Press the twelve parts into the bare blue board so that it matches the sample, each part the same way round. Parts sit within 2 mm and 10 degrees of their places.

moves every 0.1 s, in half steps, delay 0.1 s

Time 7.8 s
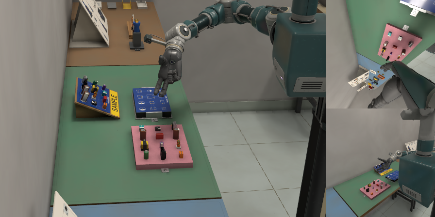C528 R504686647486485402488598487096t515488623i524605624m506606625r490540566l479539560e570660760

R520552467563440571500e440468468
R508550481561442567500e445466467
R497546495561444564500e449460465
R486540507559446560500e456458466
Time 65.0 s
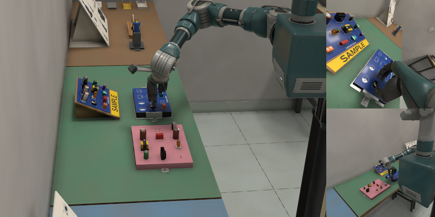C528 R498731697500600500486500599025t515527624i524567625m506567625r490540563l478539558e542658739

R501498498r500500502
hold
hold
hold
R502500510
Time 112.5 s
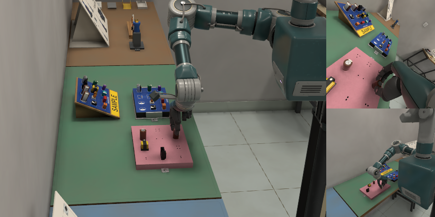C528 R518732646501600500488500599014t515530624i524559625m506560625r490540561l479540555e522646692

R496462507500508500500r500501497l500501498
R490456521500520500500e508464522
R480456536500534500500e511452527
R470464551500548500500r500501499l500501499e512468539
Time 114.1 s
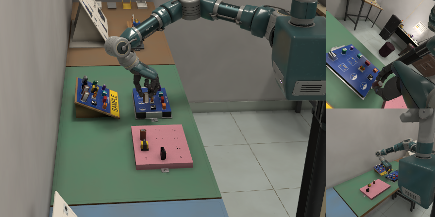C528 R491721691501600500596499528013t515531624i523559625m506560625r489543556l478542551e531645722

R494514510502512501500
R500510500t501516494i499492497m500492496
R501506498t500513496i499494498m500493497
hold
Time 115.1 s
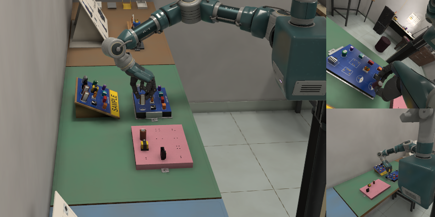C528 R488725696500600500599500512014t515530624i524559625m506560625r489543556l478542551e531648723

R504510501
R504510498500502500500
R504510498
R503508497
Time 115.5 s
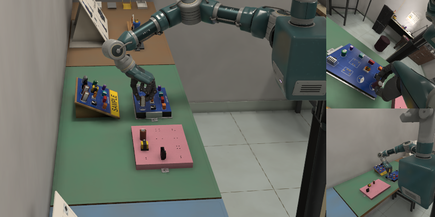C528 R488728696500600500600500510014t515530624i524559625m506560625r489543556l478542551e531649723

R501508498
R501508498
R503510500
R504512498t501514496i499493498
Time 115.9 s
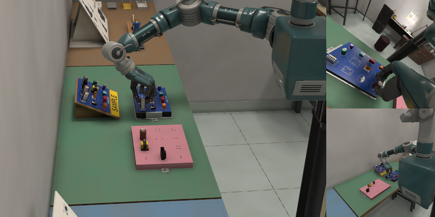C528 R488729696500600500600500510014t515530624i524559625m506560625r489543556l478542551e530650722

R504512498t501516495m500492497
R503514500t502518494i498491497m500491496
Rt502519494
R503510500
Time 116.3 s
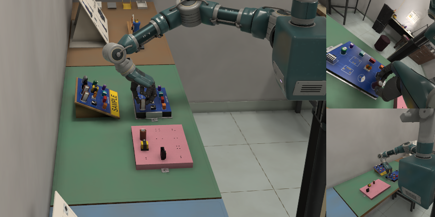C528 R488731696500600500600500510013t515530624i524558625m506560625r489543556l478542551e530651722

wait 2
R504504498t501510497i499495498m500495498
R504502498t500501500i500500501m500499500
R504500498t500499500i500501500m500501500
R504498498t500499500i500502500m500502500
R503498500t500499500i500502500m500503500
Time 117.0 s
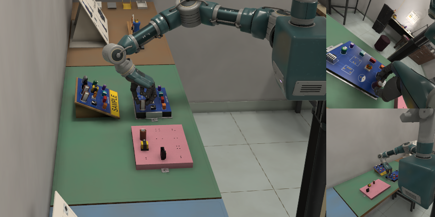C528 R489731696500600500600500510017t515528624i523559626m506560625r489543556l478542551e530651722

R503496500t500498500i500503500m500503500
R503492497t500496500i500507500m500506500r500499504l500499503
R504488493t500496500e496488492
R502478478t500498500i500505500m500504500r500498507l501498506e496484489
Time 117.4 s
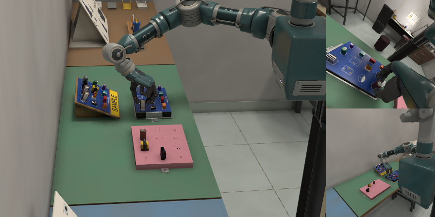C528 R489730696500600500600500510025t515525624i523565625m506565625r490542558l478541552e530651722

R503468459t500499500i500504500m500503500l500499503
R506470427m500503500r500500503l500500503
R505478400r500500502l500500502
R504486383500498500500r500500502
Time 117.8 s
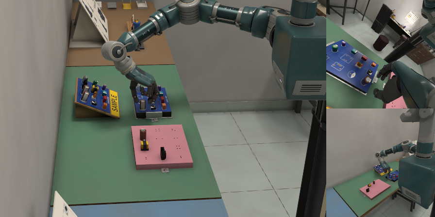C528 R489725685500600500600500510031t515523624i523569625m506569625r490541563l478540557e529647719

R506496377
R506500377r500500502l501500501
R505502382
R505506395499498502500
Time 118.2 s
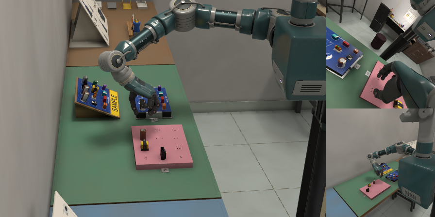C528 R490724658500600500599500510032t515523624i523570625m506570625r490540566l478540559e523649703

R505512416l500499501
R505514447
R503512474500500500500e497506469
R502508491e499504483
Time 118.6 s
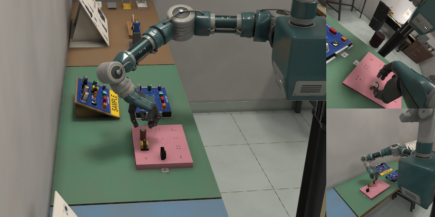C528 R491727643500600500599500511032t515523624i523570625m506570625r490540566l478539560e521652689

R501504496
hold
hold
R503502500
R503508500499500502500
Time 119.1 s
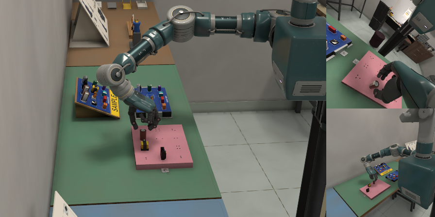C528 R490728642500600500599500511032t515523624i523570625m506570625r490540566l478539560e521653688

R503514500497500500500
R503518500
R501518498
R501516498t500502500i500497500m500498500
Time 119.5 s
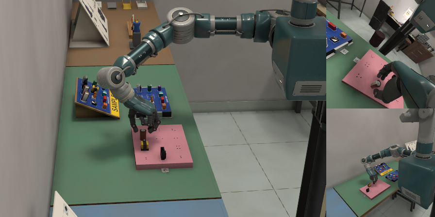C528 R490731642500600499599500511032t515523624i523570625m506570625r490540566l478539560e521654688

R503510500t500504500i500495500m500496500
Rt500504500
R504500498t500504500i500495500m500496500
Rt500504500i500495500m500496500
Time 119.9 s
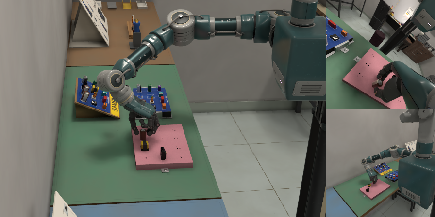C528 R490733643500600499599500511024t515527624i523565625m506566625r490540566l478539560e521656687

Ri500495500m500496500
Rt500504500i500495500m500496500
Rt500499500i501500500m500496500
Ri500500499m500496500
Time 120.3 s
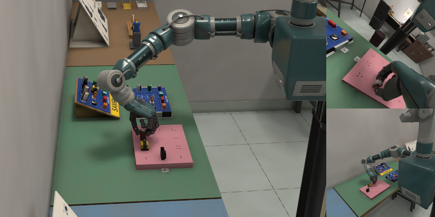C528 R491733642500600499599500511017t515529624i524561626m506562625r490540566l478539560e521656687

Rm500498500
Rt501510498i499494499m500499499r500500499l501500499
Rt501516496i499492498m500497498r500500497l501500497
Rt501512498i499494499m500498499
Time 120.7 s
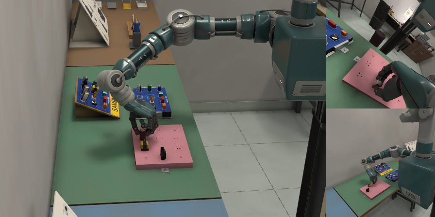C528 R491733642500600499599500511017t515528624i524561625m506560625r490540566l478539560e521656687

Rt501512497i499493498m500495498r500500497l501501497
Rt501513496i499492497r500500497l501501497
Rt502515495i498491497m499493497
R501498498t502516495i498490497r500500497l500500498
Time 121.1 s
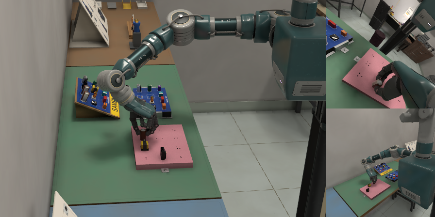C528 R491733642500600499599500511014t515531624i524560625m507561625r490540562l479540555e521656687

R501494498m499492497r500501497l500500498
R503488500500498500500t502516495i498489497l500500498
R502472504500492500500t502517495r500501497l500501498
R502458510500484500500i498489496
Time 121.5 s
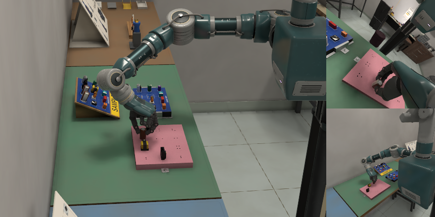C528 R490732642500600499599500512014t515531624i524560626m506560625r490541559l479540553e521655687

R502450523500470500500t502518495r500501498l500501499
R500450534502454501500t502519494l500501499
R500458544502442501500r500501499
R500470547500434500500t503521493i498489496m500492496r500501499
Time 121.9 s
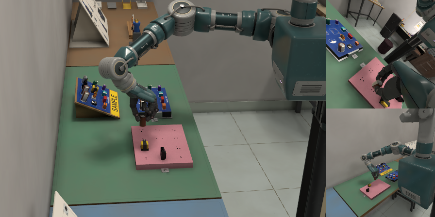C528 R490721649500600499592501539014t514531624i524559626m506560625r490542557l478541551e521648690

R500482550501430498500t503522492i498488495
R500492550503430500500e506468521
R500498550502432501500
R499500548502432501500
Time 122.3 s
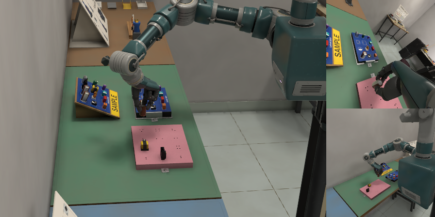C528 R490718658500600499565501576013t515531624i525559625m506560625r490543556l478541551e523641696

R500500550500432500500
R500498550500430500500
R500498550502430501500
R499498548503432500500
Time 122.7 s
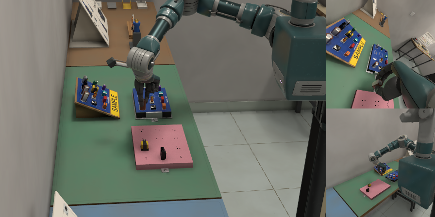C528 R489718670500600499519501598013t515531624i525559625m506560625r490543556l478541551e526635706

R499498548501432498500t504521493i497487495m500491496
R500500550500432500500
R501500548500430500500e545508590
R500498547500430500500e553530599
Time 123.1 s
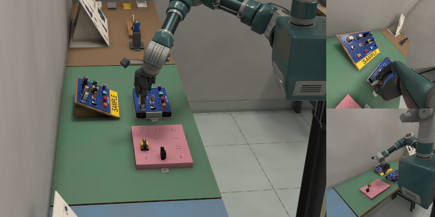C528 R488718682500600500461501592013t515531624i525559625m506560625r490543556l478541551e533631720

R499500548500432500500e563530599
R499500548499432502500e574534598
R500498547499430502500e584532593
R501498548502430501500e590538586
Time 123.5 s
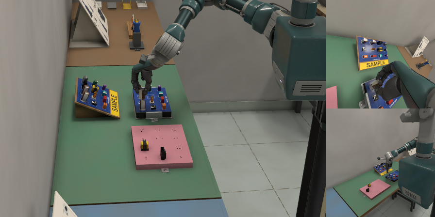C528 R487718692501600500425501566013t515531624i525559625m506560625r490543556l478541551e546637742

R501498548502430501500
R499502548500432500500e588534560
R497506544499438502500e576534546
R499512538497446500500
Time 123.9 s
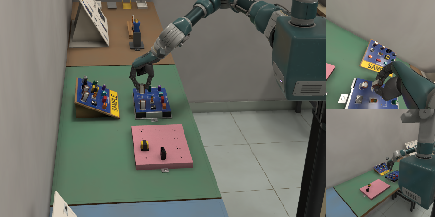C528 R487718703500600501402500519013t515531624i525559625m506560625r490543556l478541551e565644757

R499518526500462500500
R500522516500478500500
R502524504500490500500
R503520500
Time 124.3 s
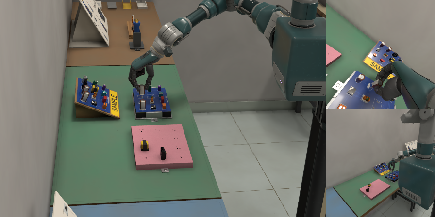C528 R486722710500600501401500490013t515531624i525559625m506560625r490543556l478541551e573647762

R503512497
R501506498
R501504498
hold
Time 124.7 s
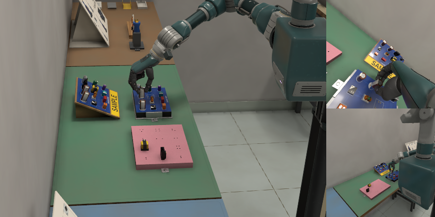C528 R486725710500600500401500488013t515531624i525559625m506560625r490543556l478541551e572648762

hold
hold
Rt504521493i496486495
hold
hold
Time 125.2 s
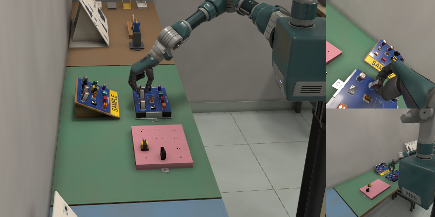C528 R486726710500600500401500489013t515531624i524559626m506560625r490543556l478541551e572648762

R503502497500504500500
R503506497500510500500
R503510497500510500500
R503512497500508500500
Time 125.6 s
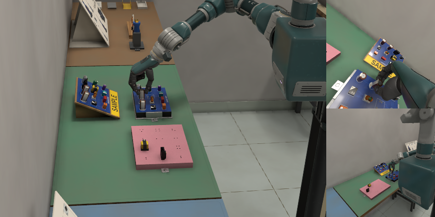C528 R486727710500600500400500493014t516531624i523560626m506559625r490543556l478541551e571649761

R501510498502506501500
R501508498
R503508497
R503510497
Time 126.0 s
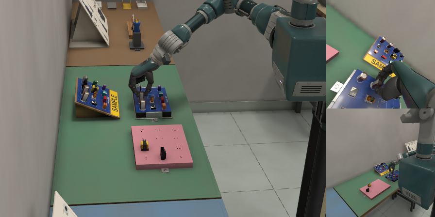C528 R486729710500600501400500496014t516531624i523560626m506559625r490543556l478541551e570649761

R503510500t502521493m500493497
R504514501
R504518501
R503516500
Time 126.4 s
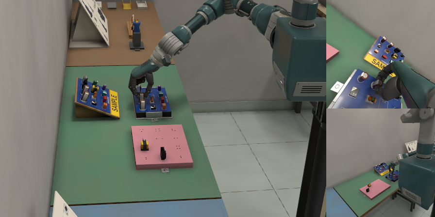C528 R486730709499600501400499496013t515531624i523559626m506560625r490543556l478541551e570650761

hold
R504512501
hold
hold
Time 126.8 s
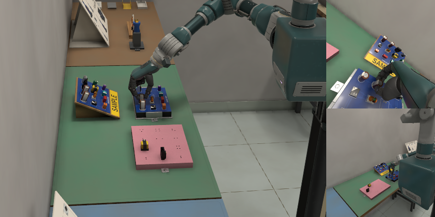C528 R486731709499600500400499496013t514531624i523559626m507560625r490543556l478541551e569650760

R503506500t502511497i499493497m500496498
R503504500t500499500i500499500m500499500
R503502500i500501500m500501500
R504500498t500499500i500502500m500502500
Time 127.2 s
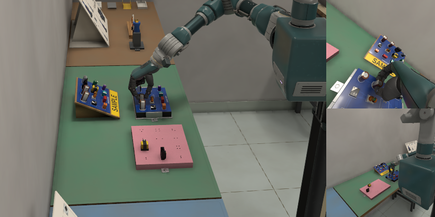C528 R486731710499600501400499496015t514530624i523559625m507560625r490543556l478541551e569650760

R506498500t500499500i499503500m500503500
R504496498t500498500i499503500m500503500
R501492498t500495500i500508500m500507500r500500503l500500502
R503488497t501497500i500508499m500505500r500499504l500499503
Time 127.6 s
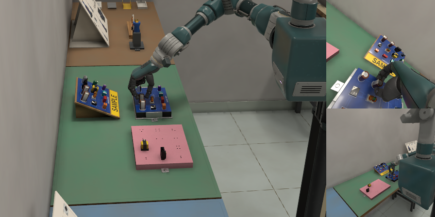C528 R486731710500600501400500496020t514528624i523563626m507563625r490543556l478541551e570650761

R505480488i501505500r500498507l501498506
R508470475t501502500i501499500m500500501
R511468449r500500503l500500503
R519474424500498500500m500499500r500500502l500500502e469484484
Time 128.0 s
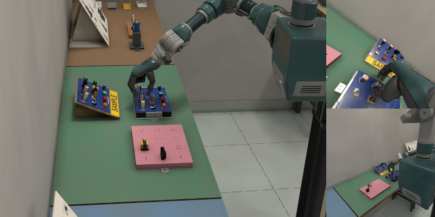C528 R487726706500600501400500497027t515526624i524568625m507568625r490541563l479539557e570649761

R522486401r500500502l500500502
R524494390500498500500
R527500384500496500500
R527498384500496500500r500499501e427498444
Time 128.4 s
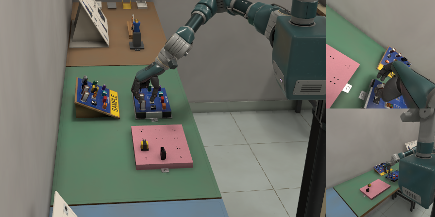C528 R491724688500600500400500495025t515527624i524567625m507567625r490541565l478540559e559647755

R528498385e423492433
R527498384500496500500
R528500383
R527502384500496500500
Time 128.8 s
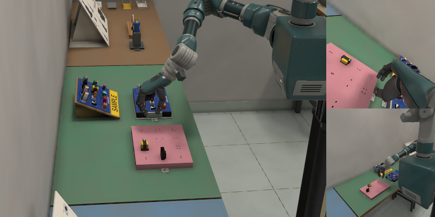C528 R497724659500600500400500492025t515527624i524567625m507567625r490540566l478540559e543646740

R527500384
R527500384500498500500
R527502384500496500500e452506389
R524504390
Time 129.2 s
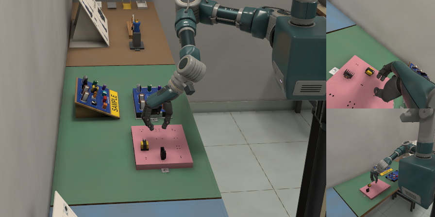C528 R502724637500600500400500491025t515527624i524567625m507567625r490540566l478540559e529649719

R523508407500498500500
R518512426500498500500
R512516455
R507514480
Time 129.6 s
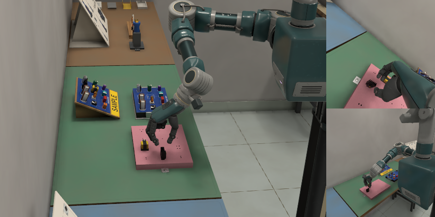C528 R507726615500600500401500488025t515527624i524567625m507567625r490540566l478540559e522651699

R502510494
hold
R501502498
hold
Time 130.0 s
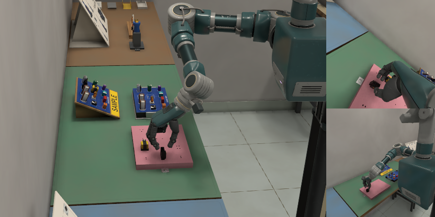C528 R507728614500600500401500488025t515527624i524567625m507567625r490540566l478540559e522653696

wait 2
R503504497
R503508497500498503500
R504516498
R504520498
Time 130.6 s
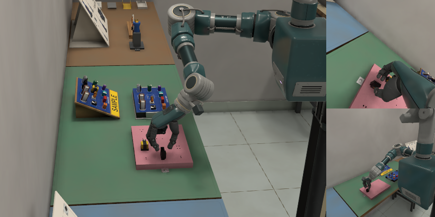C528 R507729614500600500401500488025t515527624i524567625m507567625r490540566l478540559e522653696

R503520497
R503518497t500503500i500497500m500498500
R501514498t500505500i500495500m500495500
R501506498t500505500i500495500
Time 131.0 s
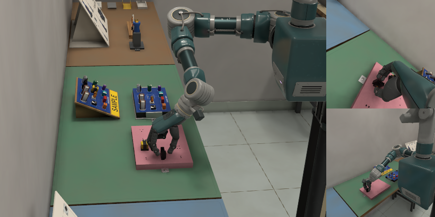C528 R508734614499600500401499487023t515528624i524566625m507566625r490540566l478540559e522656695

Rt500505500i500495500m500495500
Rt500505500i500495500m500495500
Rt500505500i500494500m500495500
R501500498t500504498i499498499m500498499
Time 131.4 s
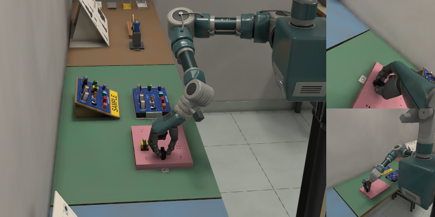C528 R508734614499600500401499487013t515532625i524560626m507561626r490540566l478540559e522656695

Rt501513495i498495497m499496497r500501498l501500499
Rt502521492i498492496m499492495r500500497l501500497
Rt502522492i498490496
Rt502520493m500491496r500500497
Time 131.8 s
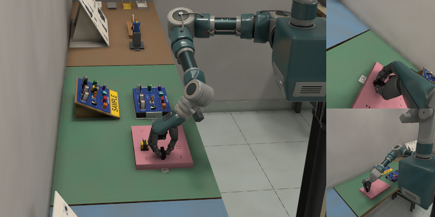C528 R508735614499600500401499487011t515534624i523560625m506560625r490540564l479540558e522657695

R501496498r500500497l500500498
R501492498l500500498
R502480501m499491496r500500497l500500498
R502466507l500501498
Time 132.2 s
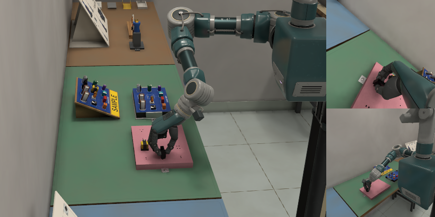C528 R507733614499600500401499487011t515534624i523560625m507560625r490540561l479540555e522656695

R498456524r500501497l500501498
R492452550
R485454577l500501498
R482464600r499501499
